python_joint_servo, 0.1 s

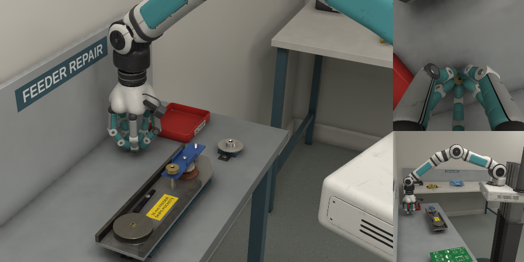R joints -6 63 67 0 50 -24, 728 67 24, 0 0 -100, 87 50 0, 18, tips 0 -18 146, 16 -5 146, 10 13 145, -10 14 147, -14 -5 146. Torso joints 816. Base. Camera -178 808 725, 60 -62 -50, -71 -70 2
arm.servo_j([-0.099, 1.104, 1.163, -0.002, 0.871, -0.423])
arm.gripper.move(0.018)
arm.move_thumb(0.000, -0.018, 0.146)
arm.move_index(0.016, -0.005, 0.146)
arm.move_middle(0.010, 0.013, 0.145)
arm.move_ring(-0.010, 0.014, 0.147)
arm.move_little(-0.014, -0.005, 0.146)
torso.move(0.816)
base.move(0.000, 0.000, 0.000)

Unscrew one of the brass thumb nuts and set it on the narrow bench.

arm.servo_j([-0.100, 1.103, 1.166, -0.002, 0.869, -0.426])
arm.gripper.move(0.023)
arm.move_thumb(0.000, -0.021, 0.145)
arm.move_index(0.020, -0.006, 0.146)
arm.move_middle(0.012, 0.016, 0.145)
arm.move_ring(-0.012, 0.016, 0.146)
arm.move_little(-0.017, -0.007, 0.145)
